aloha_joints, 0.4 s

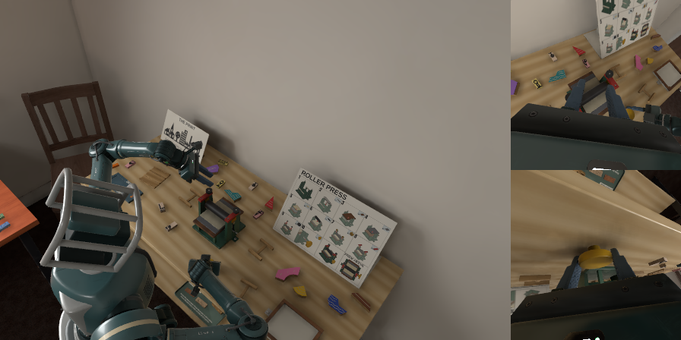R joints 82 19 -108 118 -138 51 -122, 363 88 22, 30 53 -79, -86 50 1, 53. L joints 91 80 -65 128 -96 70 30, 452 275 281, 66 -25 -71, -35 -94 1, 38. Torso joints 356. Base. Camera 125 -671 1298, 35 63 -69, 90 -44 5
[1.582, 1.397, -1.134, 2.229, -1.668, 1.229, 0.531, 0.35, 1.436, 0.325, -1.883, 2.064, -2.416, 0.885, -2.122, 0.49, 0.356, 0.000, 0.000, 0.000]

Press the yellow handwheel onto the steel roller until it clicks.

[1.582, 1.397, -1.134, 2.229, -1.668, 1.229, 0.531, 0.35, 1.494, 0.333, -1.846, 2.080, -2.310, 0.897, -2.133, 0.40, 0.356, 0.000, 0.000, 0.000]
